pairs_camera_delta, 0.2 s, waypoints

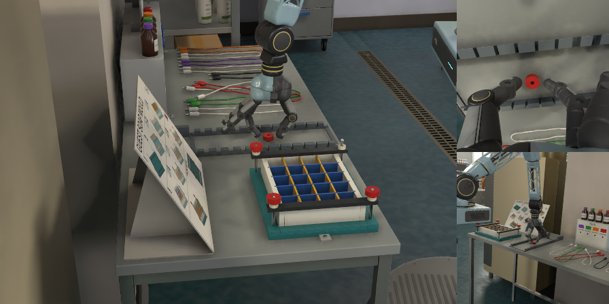R 114 -61 1977, -3 89 45, -100 -4 2, 43, tips 0 -34 176, 30 125 157, 0 32 178, -30 122 159. Base. Camera 1736, -2 -90 -44

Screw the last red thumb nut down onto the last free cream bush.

position x=+0 y=+5 z=+2 rotation rx=+0.0 ry=+0.0 rz=+0.1 grip=-1 thumb thumb_x=+0 thumb_y=+0 thumb_z=+0 index index_x=+0 index_y=+0 index_z=+0 middle middle_x=+0 middle_y=+0 middle_z=+0 ring ring_x=+0 ring_y=+3 ring_z=-3 | base forward=+0 left=+0 turn_left=+0.0
